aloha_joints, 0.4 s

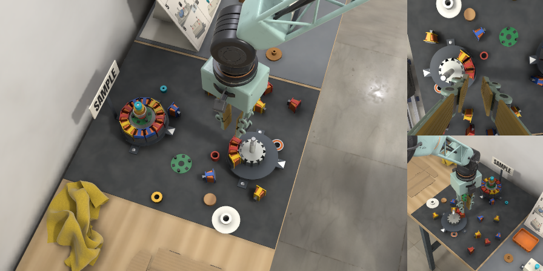R joints -8 48 89 0 42 -67, 889 129 113, 0 0 -100, 97 -26 0, 30. Torso joints 165. Camera 731 649 1131, 19 -41 -89, -94 -33 -5
[-0.148, 0.846, 1.553, 0.005, 0.739, -1.165, 0.17, 0.165]

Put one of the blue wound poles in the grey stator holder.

[-0.108, 0.963, 1.272, 0.005, 0.907, -1.184, 0.17, 0.165]
